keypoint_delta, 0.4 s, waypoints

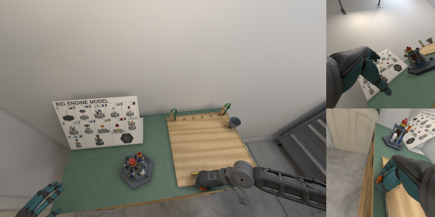R 190 705 67, -4 98 -20, -97 1 24, 11, tips 15 28 124, 15 63 125, 7 44 68, -10 40 60. L -390 572 16, 34 64 68, -27 76 -58, 96, tips 15 12 123, 21 -106 124, 4 -106 125, -13 -107 122. Base. Camera 721, 0 78 62, 100 0 0

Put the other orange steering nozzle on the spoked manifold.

R500496500489500503511500497t501510497i501489497m500500496r500501497 B500500500
